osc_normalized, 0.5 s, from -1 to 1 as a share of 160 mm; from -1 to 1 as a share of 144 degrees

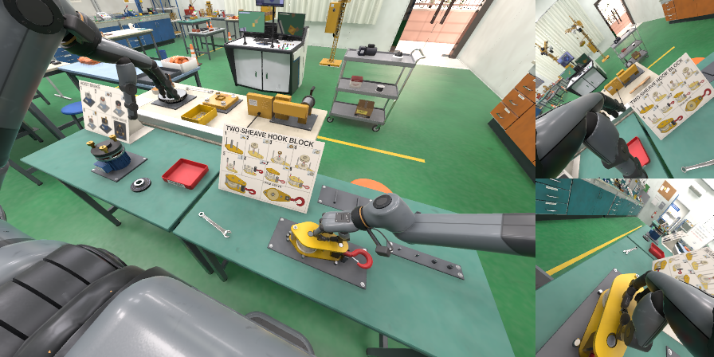R 434 -46 871, -1 0 -100, -5 100 0, 2, tips 17 32 107, 25 56 109, 6 44 65, -13 42 57. L 404 451 1247, 0 0 -100, -100 0 0, 96, tips 17 13 122, 29 -106 123, 6 -107 125, -18 -107 121. Base. Camera 122 31 1436, 63 27 -73, 40 -92 0

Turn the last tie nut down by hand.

[0.009, -0.021, -0.001, -0.003, -0.002, -0.421, 1.00, 0.000, 0.000, 0.000, 0.000, 0.000, 0.000, 0.000, 0.000, 0.000, -0.001, 0.006, -0.004, 0.000, 0.000, 0.000, 0.000, 0.000, 0.000, -1.00, 0.000, 0.000, 0.000, 0.000, 0.000, 0.000, 0.000, 0.000, 0.000, 0.000, 0.000, 0.000, 0.000, 0.000, 0.000]
